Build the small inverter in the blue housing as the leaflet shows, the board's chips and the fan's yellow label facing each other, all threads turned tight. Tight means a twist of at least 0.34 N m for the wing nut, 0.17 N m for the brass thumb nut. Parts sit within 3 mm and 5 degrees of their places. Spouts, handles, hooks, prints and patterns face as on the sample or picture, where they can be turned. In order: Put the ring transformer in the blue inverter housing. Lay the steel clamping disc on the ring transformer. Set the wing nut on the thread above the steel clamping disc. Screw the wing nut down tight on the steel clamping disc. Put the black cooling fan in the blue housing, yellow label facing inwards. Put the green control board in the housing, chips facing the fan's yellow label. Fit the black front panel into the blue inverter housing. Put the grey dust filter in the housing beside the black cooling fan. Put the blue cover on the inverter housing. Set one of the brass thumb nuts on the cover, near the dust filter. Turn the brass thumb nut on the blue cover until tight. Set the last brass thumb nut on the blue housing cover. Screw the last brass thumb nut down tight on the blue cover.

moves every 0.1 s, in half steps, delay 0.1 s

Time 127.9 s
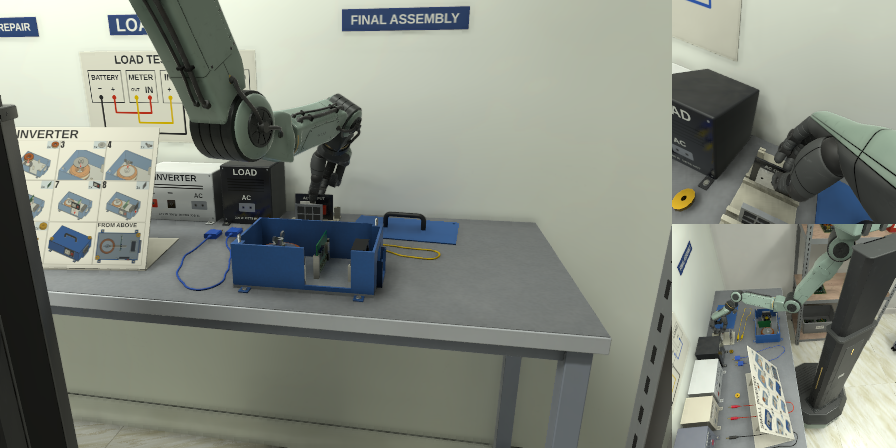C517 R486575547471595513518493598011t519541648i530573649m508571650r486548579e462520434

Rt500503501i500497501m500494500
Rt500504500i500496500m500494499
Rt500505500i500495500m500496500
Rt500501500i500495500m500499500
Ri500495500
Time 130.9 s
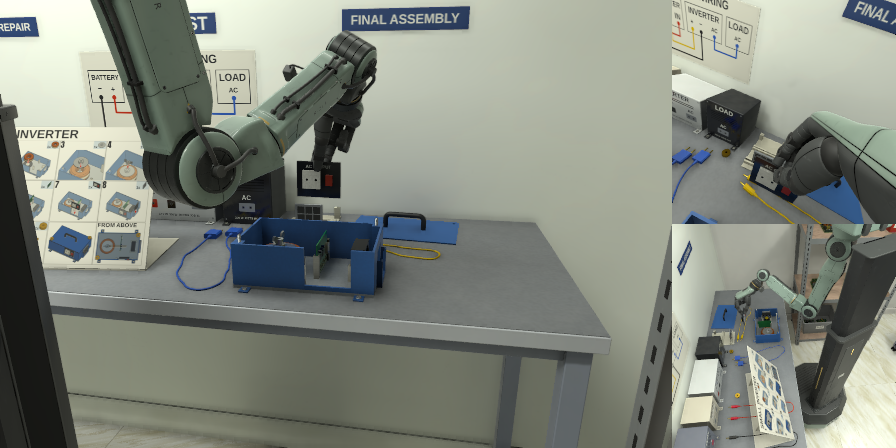C517 R491547503472595515519491598000t519547649i530565649m508563650r486552568e454530407

R513500392
R513506392
R511512390499498501500
R511514390
R511516396
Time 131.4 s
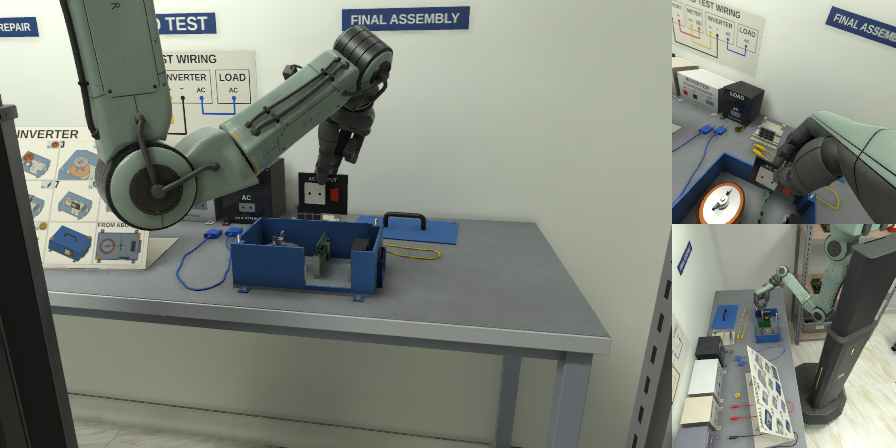C517 R494547473471595515519490598000t519547649i530565649m508563650r486552568e444532394

R509522403
R508530420
R507538445500500500500
R503540468
R501532486t501519493
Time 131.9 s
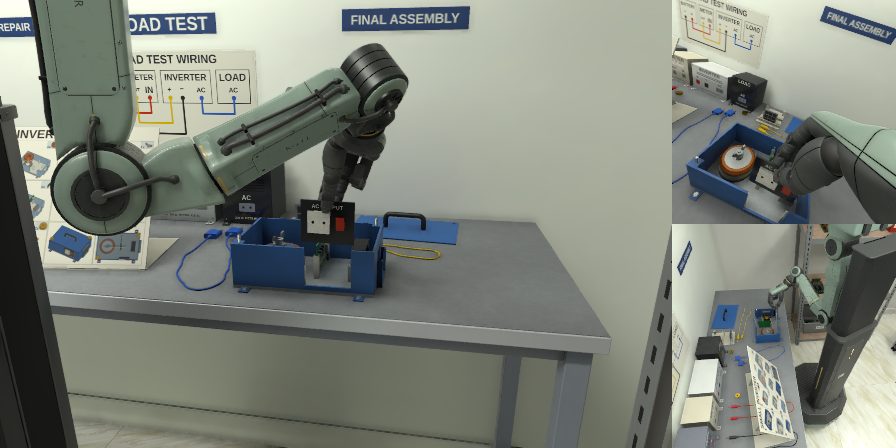C517 R497555451471594516519489598000t519547649i530565649m508563650r486552568e434532389

R502520496
R501508499
hold
hold
hold
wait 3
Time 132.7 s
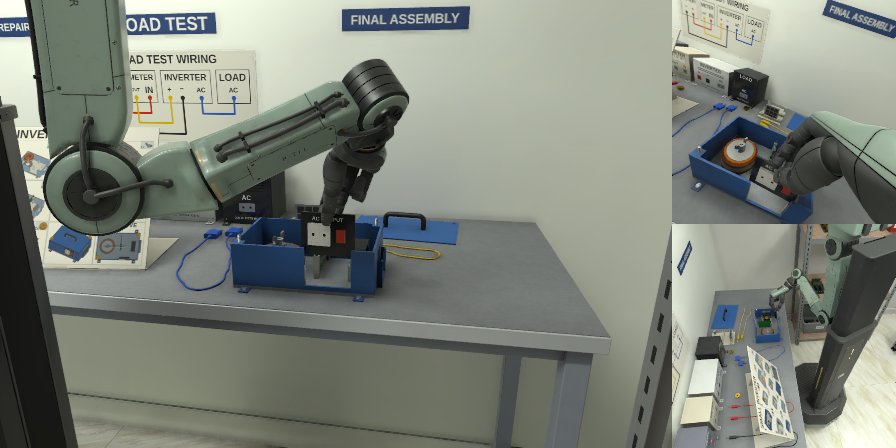C517 R497558450471595515519490598000t519547649i530565649m508563650r486552568e432532389

R500500500500498500500
R499500499
R499502496501496499500
R500504494501494499500
R499506496501494499500
R500508497
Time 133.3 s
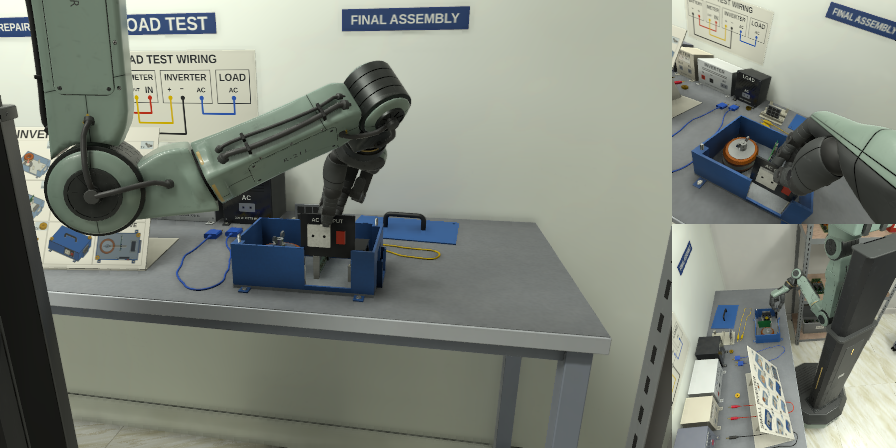C517 R497559450472595515516489598000t519547649i530565649m508563650r486552568e433532389

R499510499
R500510500
R500510500
R500510500
R500512500
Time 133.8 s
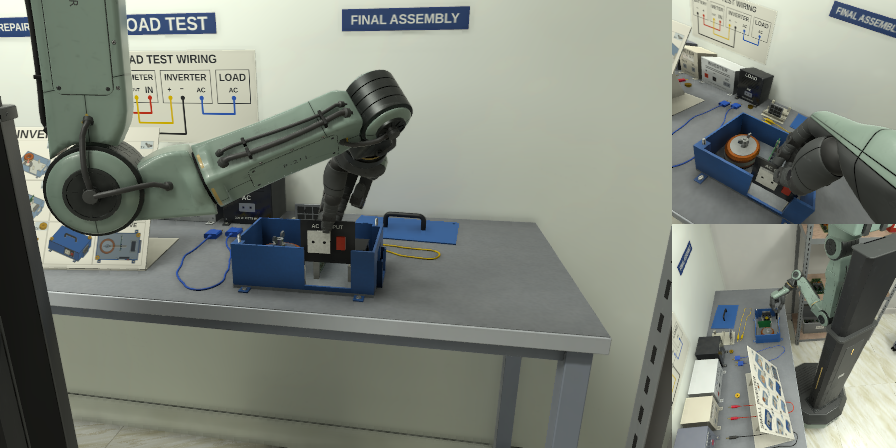C517 R497562449472595515514489598000t519547649i530565649m508563650r486552568e432532389

R500512500
R500510500t500519493
R500510500
R500510500
R500510500
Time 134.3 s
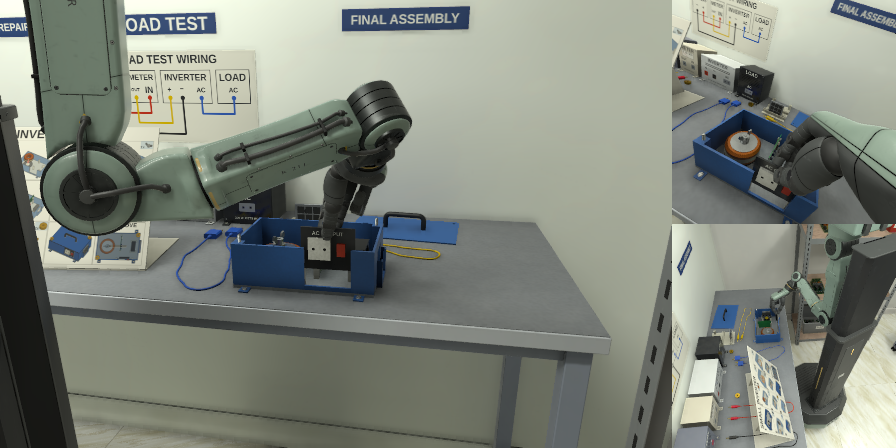C517 R497565449472595515514489598000t519547649i530565649m508563650r486552568e432532389

R500510500
R500512500
R500512500
R500510500
R500510500
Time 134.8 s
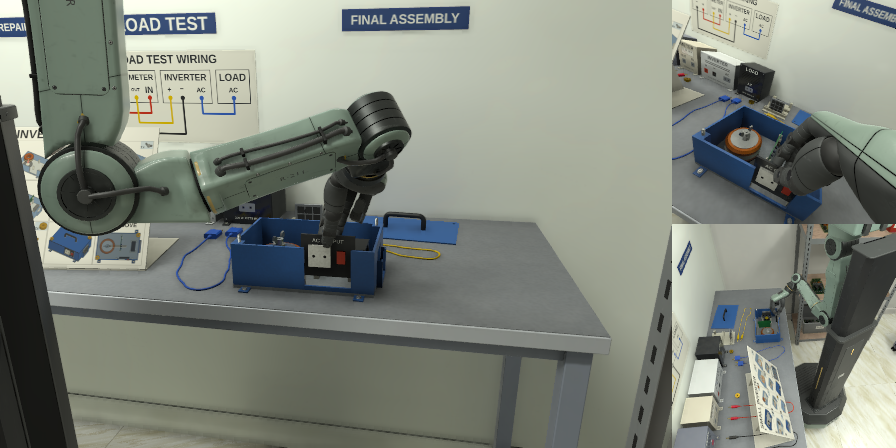C517 R497568449472595515514489598000t519547649i530565649m508563650r486552568e431532389

R500510500
R500510500
R500512500
R500512500
R499510499
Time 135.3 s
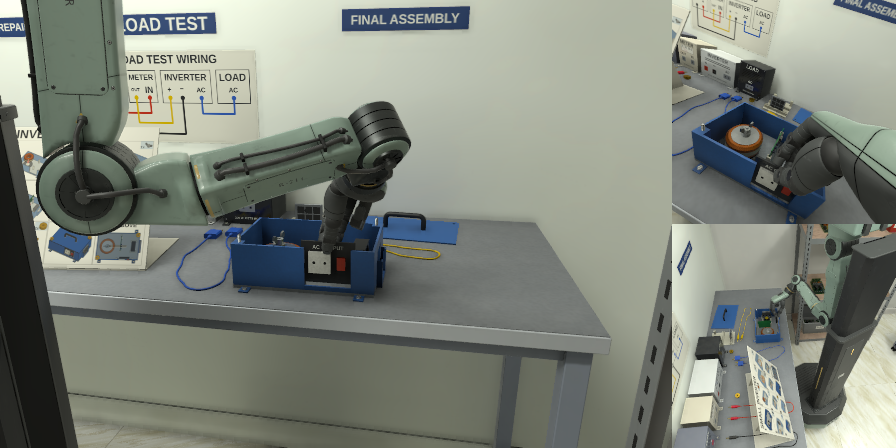C517 R497571449472595515514489598000t519547649i530565649m508563650r486552568e431532389

R500510500
R500510500
R500510500
R500508500
R500504500
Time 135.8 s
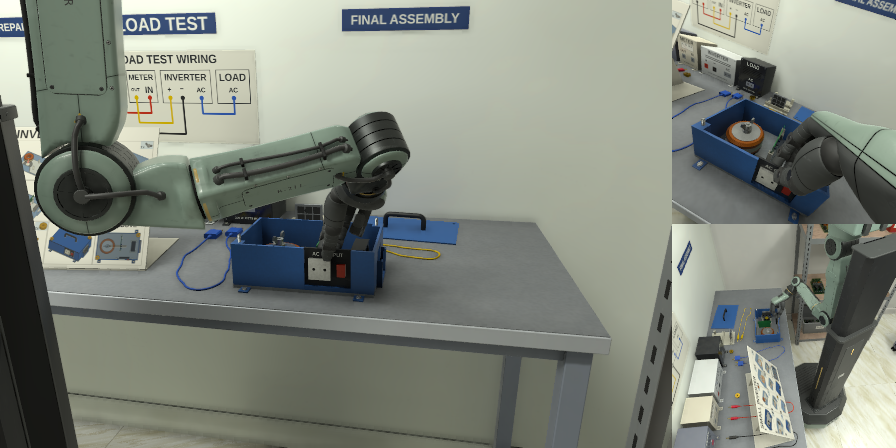C517 R497574449472595515514489598000t519547649i530565649m508563650r486552568e430532389

R500504500
hold
hold
R500500500
hold
hold
hold
R500500500
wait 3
Rt499513495i499495498m500493496
Rt500504499i500499500m500498499
Rt500499500i500501500m499500500
Rm499501500
Ri500501500
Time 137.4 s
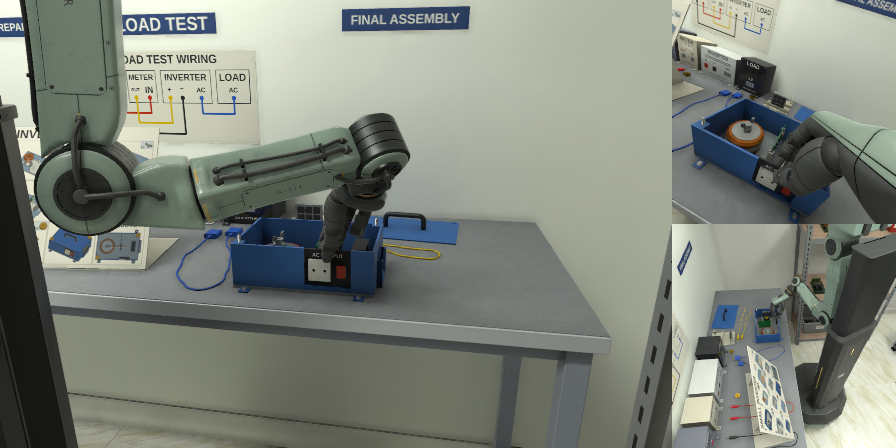C517 R497574449472595515514489598000t519546649i530566650m508564650r486552568e430532389

Rt500500499i500501500m500501500
Rt500497500i500504500m500503500
Rt500493500i500507500m500510500r500498504
Rt500493500i500507500r500497507
Rt500496500i501504500m501506500r500497508
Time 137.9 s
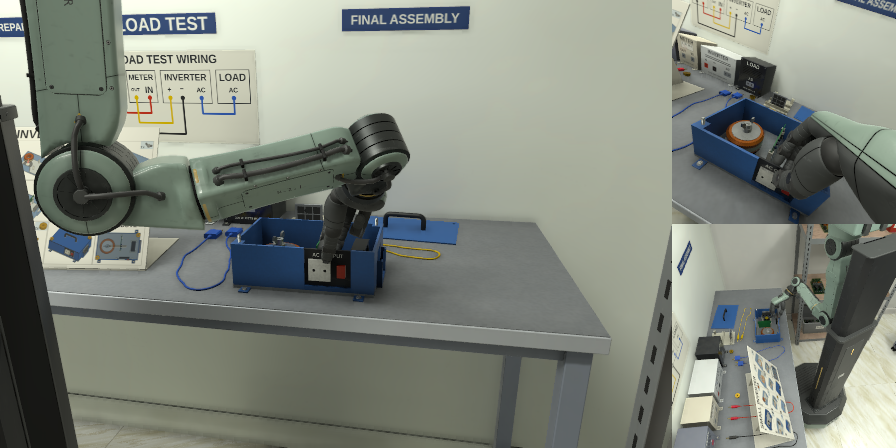C517 R497574449472595515514489598008t519542649i530570650m508569650r486551569e430532389

Rr500499506
Rr500500504
Rr500500503
R500498500
R500490500
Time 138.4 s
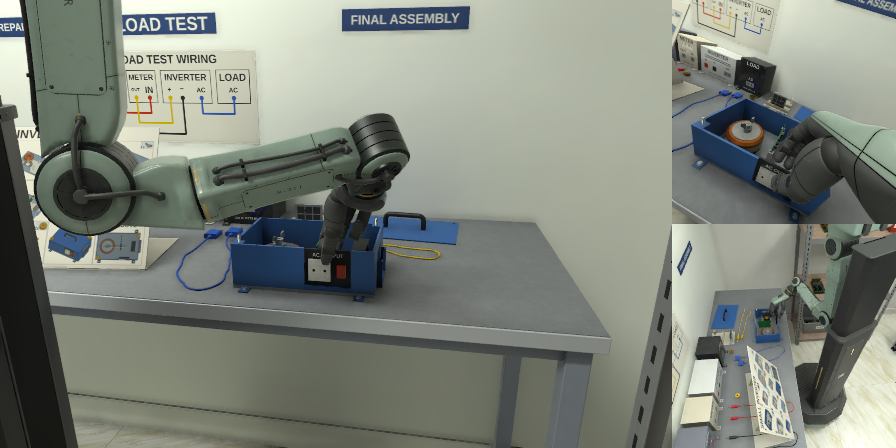C517 R497574449472595515514489598018t519538649i531574650m508575650r486549579e430532389

R500474503
R498460510499500499500
R496454528500500497500
R490456549499500496500t500498500i500502500m500502499
R486470574497500494500
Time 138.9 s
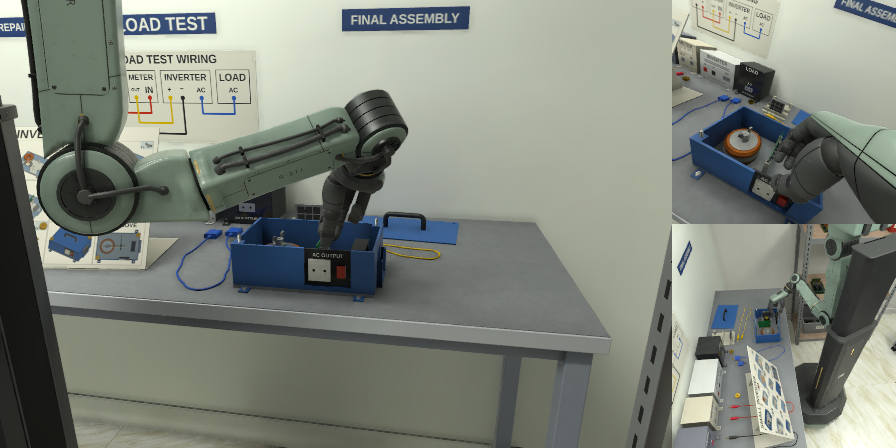C517 R496566452473595515514489598018t519538649i531574650m508575650r486548579e431532389

R484486593498502491500m500501500
R483494601499502490500
R483498604501502489500
R482500605501502489500
R482500608498502489500
